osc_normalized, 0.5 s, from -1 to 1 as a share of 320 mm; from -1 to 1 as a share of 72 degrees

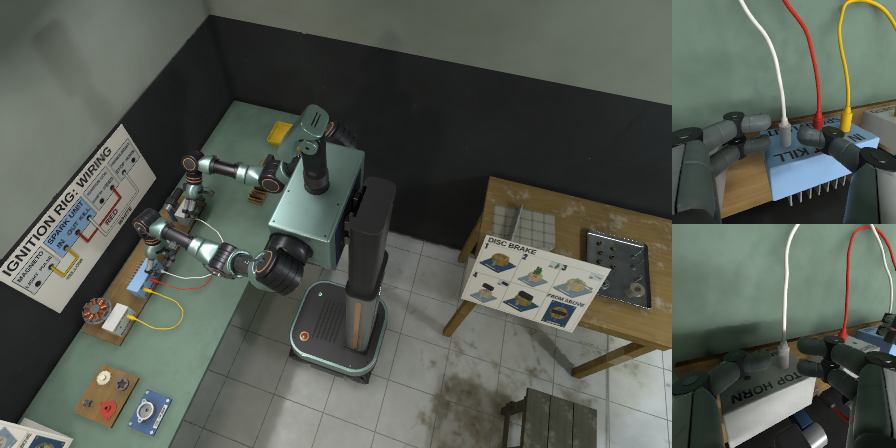R 621 -40 67, -1 50 -86, -9 86 50, 23, tips 0 -20 129, 12 20 131, -12 19 130. L 621 210 67, -2 31 -95, 10 95 30, 23, tips 0 21 129, 12 -20 130, -12 -20 131. Base. Camera -216 600 1433, 18 -49 -85, -95 -32 -1

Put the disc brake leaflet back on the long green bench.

[-0.089, -0.159, 0.144, 0.096, 0.246, -0.183, 0.63, 0.000, 0.000, 0.000, 0.000, 0.000, 0.000, 0.000, 0.000, 0.000, -0.089, -0.023, 0.147, -0.201, -0.090, 0.256, 0.63, 0.000, 0.000, 0.000, 0.000, 0.000, 0.000, 0.000, 0.000, 0.000, 0.000, 0.000, 0.000]
